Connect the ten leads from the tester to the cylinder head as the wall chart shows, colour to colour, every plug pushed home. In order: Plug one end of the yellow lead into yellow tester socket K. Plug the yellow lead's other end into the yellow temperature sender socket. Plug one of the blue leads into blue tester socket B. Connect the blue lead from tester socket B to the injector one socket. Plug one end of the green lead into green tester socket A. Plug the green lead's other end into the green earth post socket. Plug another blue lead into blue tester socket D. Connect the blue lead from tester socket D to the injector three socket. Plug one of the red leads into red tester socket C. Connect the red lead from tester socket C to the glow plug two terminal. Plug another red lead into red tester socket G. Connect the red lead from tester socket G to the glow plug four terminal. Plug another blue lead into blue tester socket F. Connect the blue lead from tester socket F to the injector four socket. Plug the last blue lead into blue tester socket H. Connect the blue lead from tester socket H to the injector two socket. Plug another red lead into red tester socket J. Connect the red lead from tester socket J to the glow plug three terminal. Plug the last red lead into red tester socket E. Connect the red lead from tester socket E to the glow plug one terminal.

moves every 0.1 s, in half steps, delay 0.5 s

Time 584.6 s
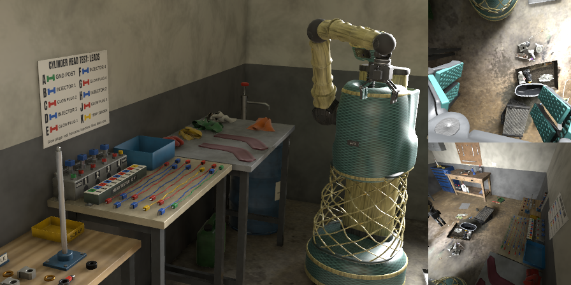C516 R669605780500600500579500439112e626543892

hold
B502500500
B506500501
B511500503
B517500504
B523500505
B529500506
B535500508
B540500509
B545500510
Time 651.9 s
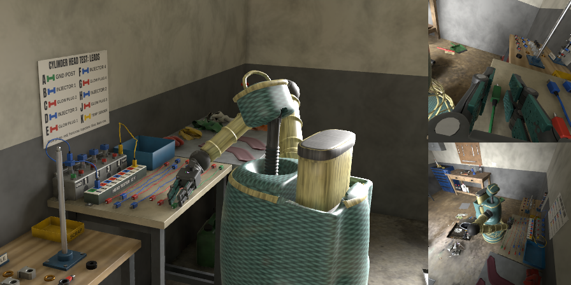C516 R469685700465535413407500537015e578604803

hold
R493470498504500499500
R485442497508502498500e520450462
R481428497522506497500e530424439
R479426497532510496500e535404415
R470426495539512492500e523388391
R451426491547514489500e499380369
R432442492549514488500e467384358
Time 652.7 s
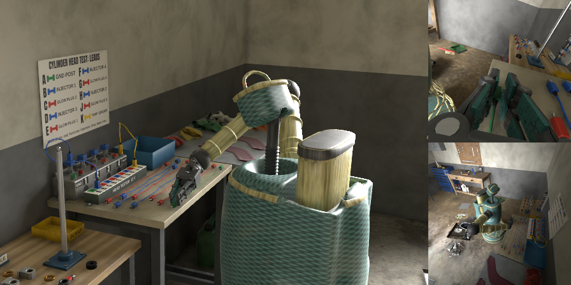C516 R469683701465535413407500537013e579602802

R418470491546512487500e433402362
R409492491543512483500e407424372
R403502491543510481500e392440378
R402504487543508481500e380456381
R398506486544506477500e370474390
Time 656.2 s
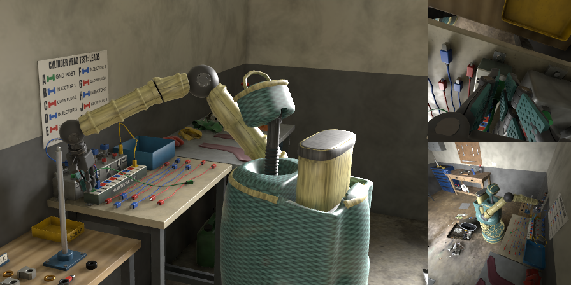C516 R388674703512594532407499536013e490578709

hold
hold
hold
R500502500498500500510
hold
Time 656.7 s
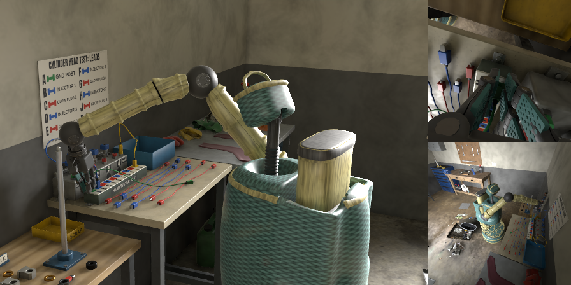C516 R388675703512594532407499536013e490578710

hold
hold
R500486492
R501458477
R514440466500496498500
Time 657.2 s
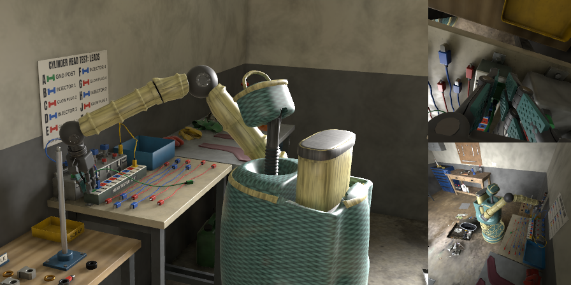C516 R388676703512594531407500536023e490578711

R540438461497488495500e537472499
R559448463491478488500e545470522
R568456465485466481500e540476538
R571462462484458477500e534484545
R573464462483454473500e529490544
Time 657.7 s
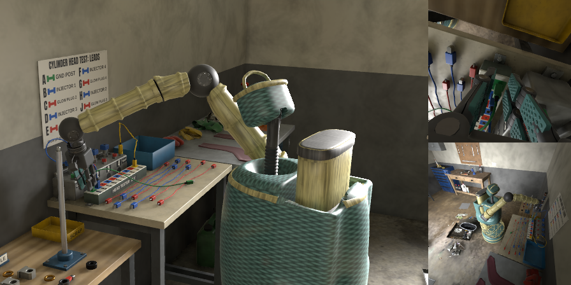C516 R388670700512594531407500536023e491577709

R576464465483454471500e525494543
R579464470482456469500e524496546
R581470486484456469500e521500552
R578482516484456469500e518506564
R572496542483458465500e514516575
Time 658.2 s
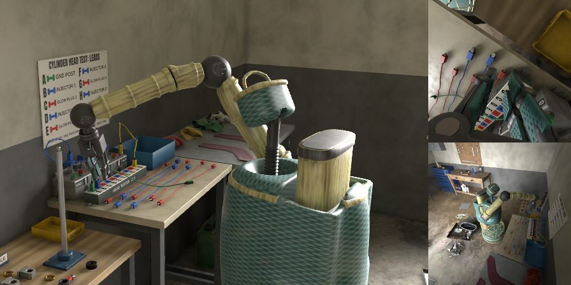C516 R405657689517595526402516508023e502570715

R565508562483458463500e505528581
R556514571485458463500e499534581
R551516574485460463500e502524559
R551516574485462463500e515500521
R553516575484462461500e523484492
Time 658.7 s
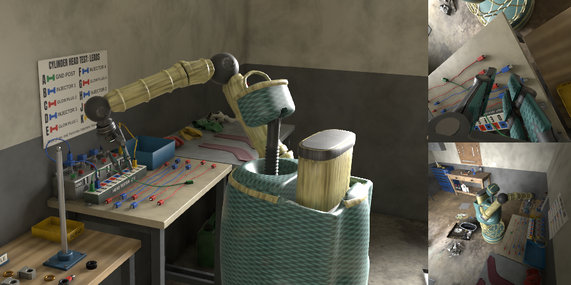C516 R426650688533592522415539464023e509569728

R553516574482464461540e523476476
R552516576482464459540e517484486
R552516576482464459536e512488489
R552516576480466460500e511484479
R551516574480468460500e508482467
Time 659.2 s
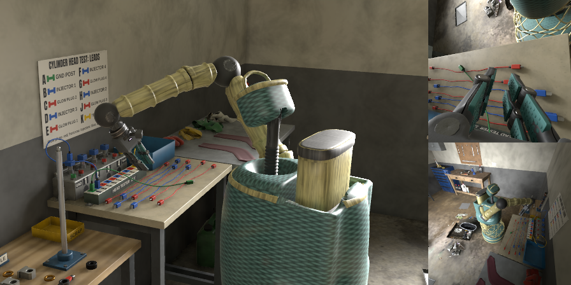C516 R441654707553581526451554431023e512573745

R551514574478468460500e507482461
R549516573476470461500e502484465
R550520570476470461500e497490472
R545526567476470463500e492496477
R542532562475472465500e486500477
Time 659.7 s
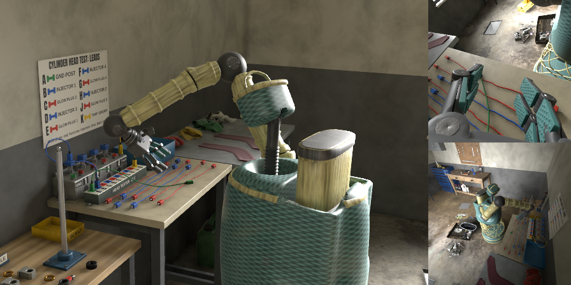C516 R455658727571563532497549413064e517569741

R539540558475474467500e480500470
R539550558478476470500e471502456
R533544550482482478500e471502456
R516522525491490490500e483500473
R506506507e495500489
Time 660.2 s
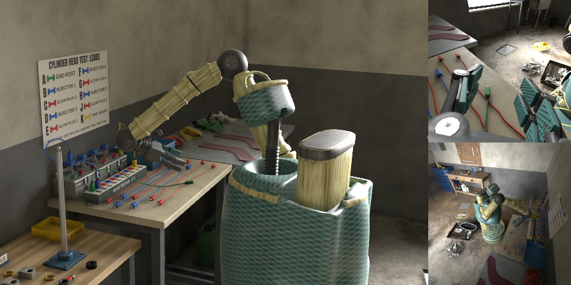C516 R469664748580542542537519409064e517566733

hold
R500500500500500500500
R500506502500500500463
R506520507
R511534510
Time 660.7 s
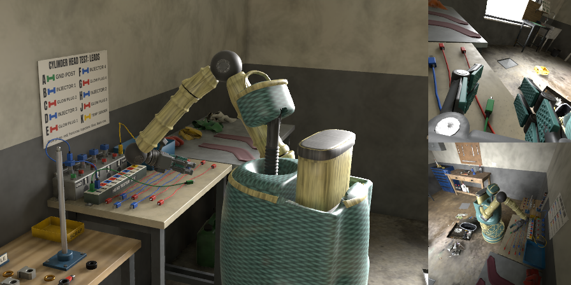C516 R475672757581535547550500413064e512566725

R508542508501500498500
R503542503
R500534500500500500500
R502524500e491510513
R502512500
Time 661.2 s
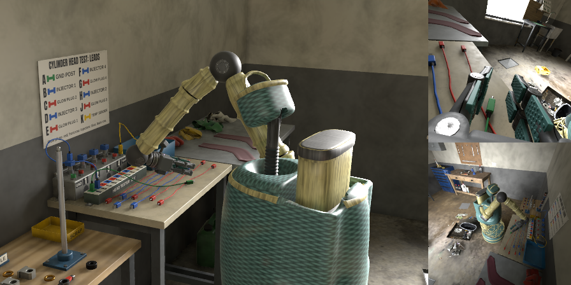C516 R477676759581535547550500413027e510567726

hold
hold
R500500500500500500473
hold
hold
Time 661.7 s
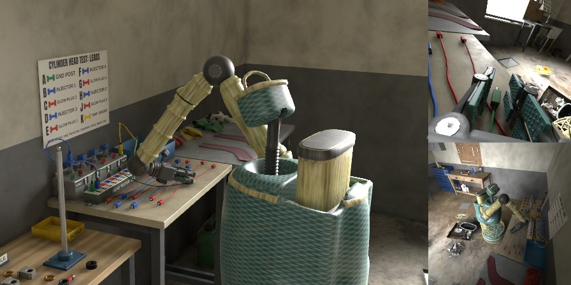C516 R477684759581534547550500413027e505571728

hold
hold
hold
R488472495499500502500
R475440490496498509500
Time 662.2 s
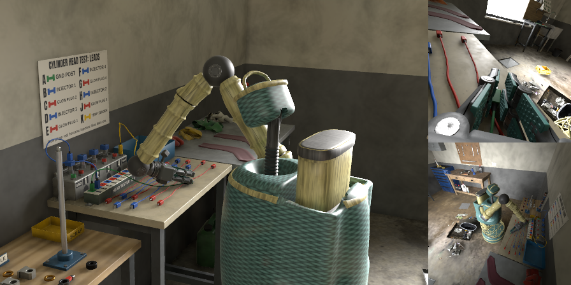C516 R477684759581534547550501413013e505571728

R458412481492496525500e572454493
R444402474487494538500e593450502
R428402468482494544500e592458506
R419406464480494546500e577470510
R417408463478496545500e563480515
R417410463478498545500e552486518
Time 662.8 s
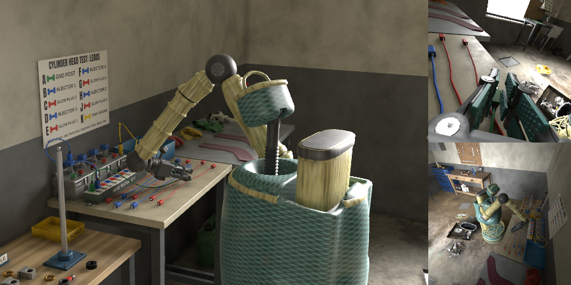C516 R474678758580537547551501414013e509568726

R417410463477500543500
R415410463476502543500
R414408461476506543500
R415410463476510543500
R410414462477514541500e500506518
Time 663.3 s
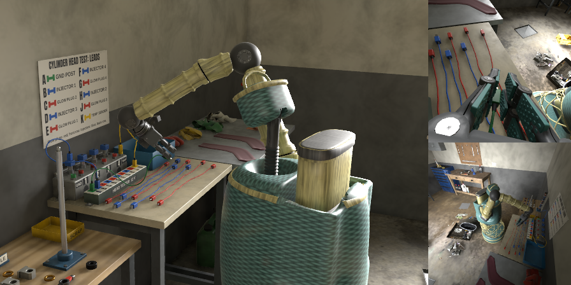C516 R455652749556571542553507416013e531558728

R405422464477516541500
R390442469477518543500
R378466472479520542500
R371494476479522542500
R373518478481524542500
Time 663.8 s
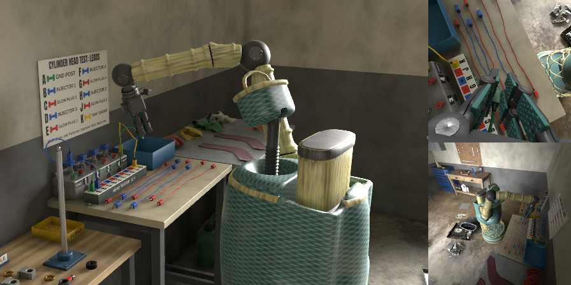C516 R433627739524595522547508412013e538557732

R401556473485522539500
R430590466487518532500
R456612461493512520500e485510506
R471622464
R476624463
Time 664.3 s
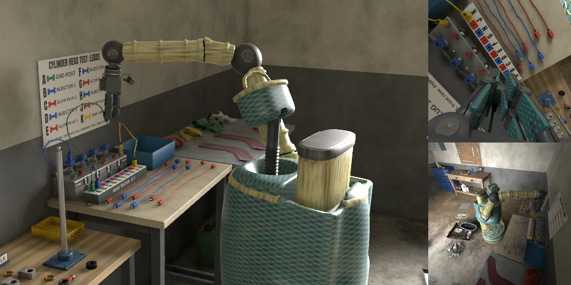C516 R399615730486599500526503404013e526562734

R478614462
R482592467
R485566473
R492534485
R499510494
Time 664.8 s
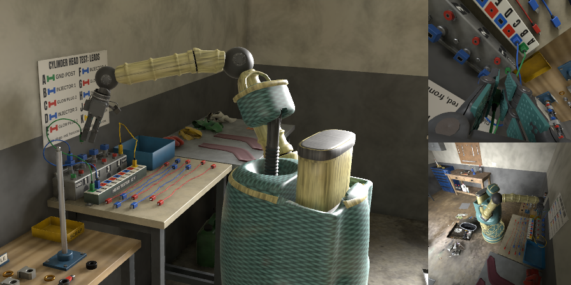C516 R384640721468595495515500401013e520565734

R501500498
hold
hold
hold
R496506501
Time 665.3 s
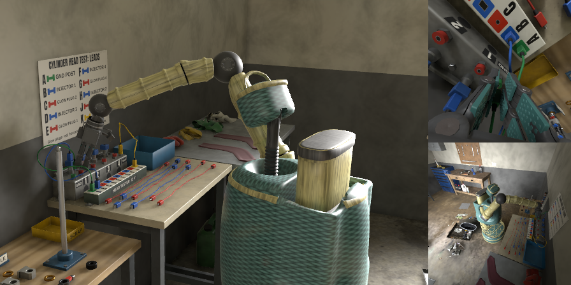C516 R380658714468595495515500401013e513567731

R492512500
R490514500
R492512500500500502500
R496510499
R500510500
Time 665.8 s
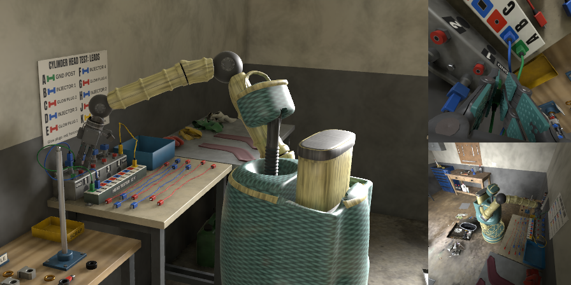C516 R380659714468594495515500401013e513568731

R500514502
R500518502
R500522502
R500524502
R498522500502500491500
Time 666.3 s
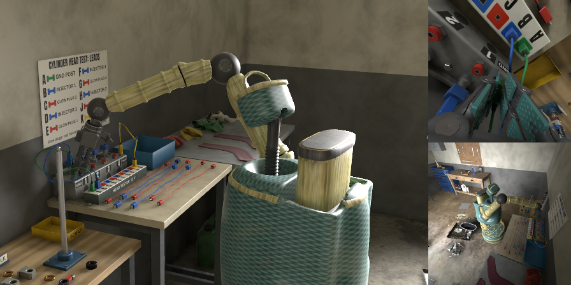C516 R379661714467594495515500401013e511569731

R498512500502500489500
R500508500501502494500
R500504502500502500500
hold
R500502500502500500500
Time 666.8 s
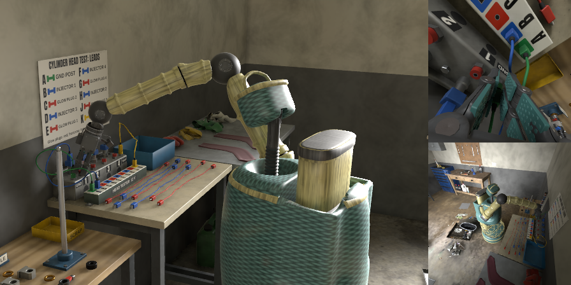C516 R379663714465594495515500401013e511569731

hold
R500502502
R500502502500500498510
hold
R500502502500500500500
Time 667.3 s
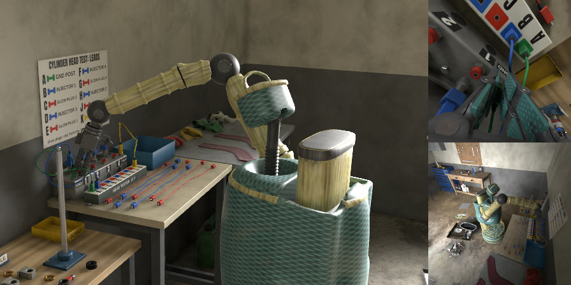C516 R379663714467594495515500401013e510569731

hold
R501494498
R511468502
R521438509
R527408526e546482520
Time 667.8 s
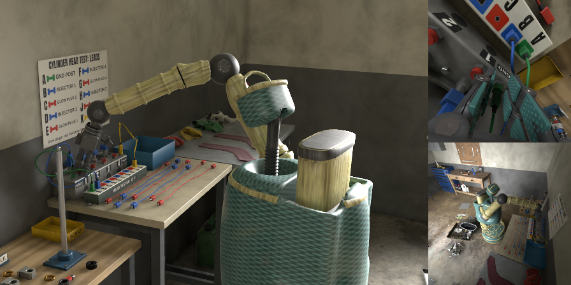C516 R379664714467594495515500401023e510569730

R525392541e547484525
R521386544e544484520
R521382536e538486513
R526382529497502497500
R530392522490506494500
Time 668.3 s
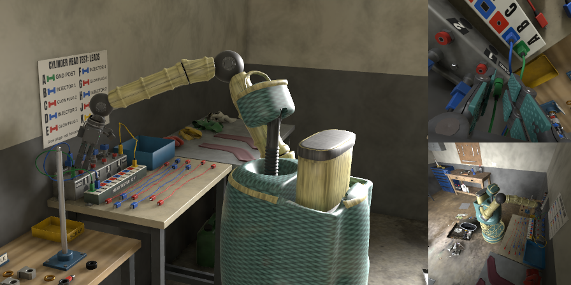C516 R382651717467594496515501401023e517566732

R535422502476514487500
R543454481464522480500
R545480466459526475500
R548492460459526475500
R549500455458526473500
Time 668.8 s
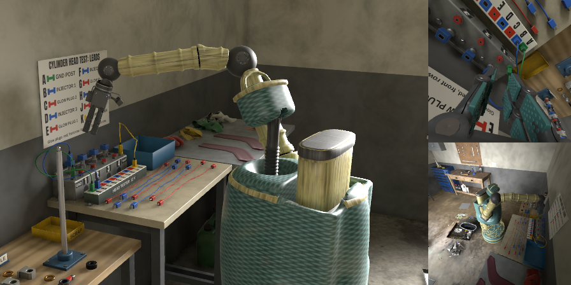C516 R388623725468595494513498401023e526563736

R549506455458524471500
R543518459460524471500
R540530459461526468500
R533544467461526466500
R523554476463526468500
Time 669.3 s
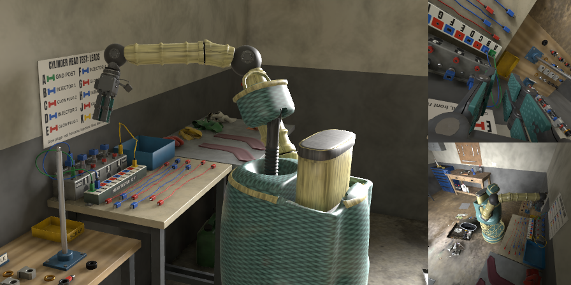C516 R401614719482593468489466407023e531563741

R515562484465528467500
R511564487467528465540
R510564491467530465540
R509564494469530464538
R508562492471530466500
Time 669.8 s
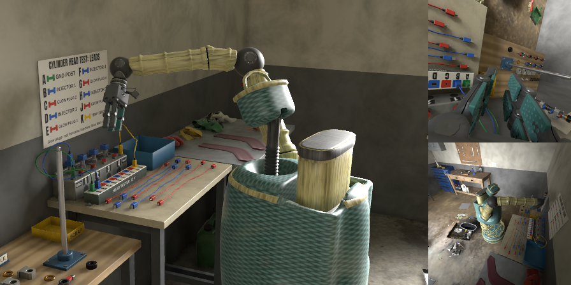C516 R411621709495580440456444430023e534565749

R506564490475532465500
R508562490477534464500
R508560492477534466500
R507562494478536468500
R507562494478538468500
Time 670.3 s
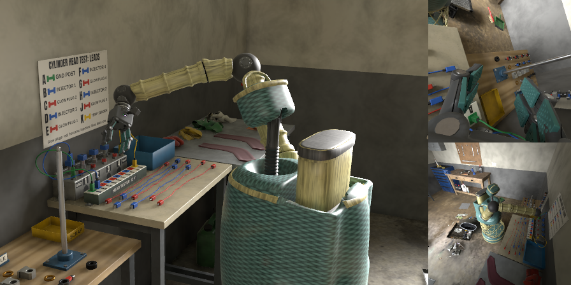C516 R414638706498560420423448463064e532572759

R508560492480538468500
R508562492480538470500
R508568492483538471500
R509570494486534477500
R505544497492520485500
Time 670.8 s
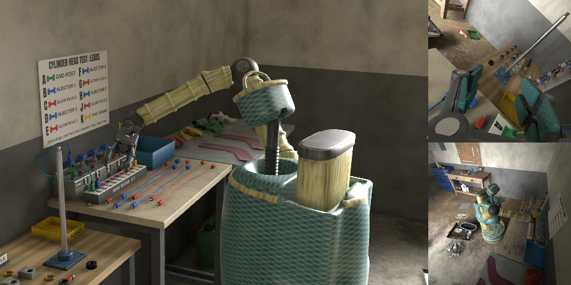C516 R416655704486543411404472501064e531576766

hold
R500500498500500500500
hold
R500502498500500500465
R498512490500500502500
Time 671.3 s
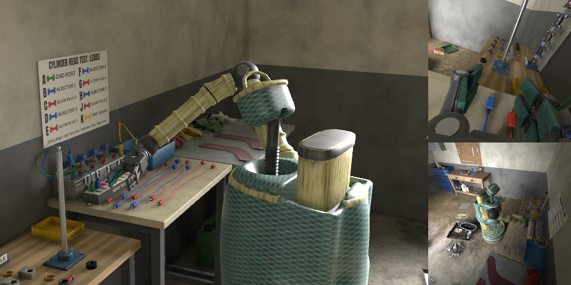C516 R418673702466534412407501536064e532582775

R496524483
R494538485
R498544490
R501538496
R500528500
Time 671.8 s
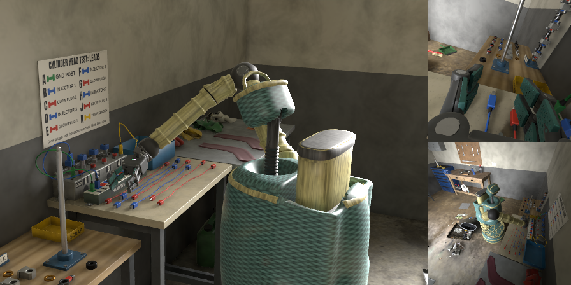C516 R418673701466534412407501536058e532583775

R500514498
R500506498
hold
R500500500502500500471
hold
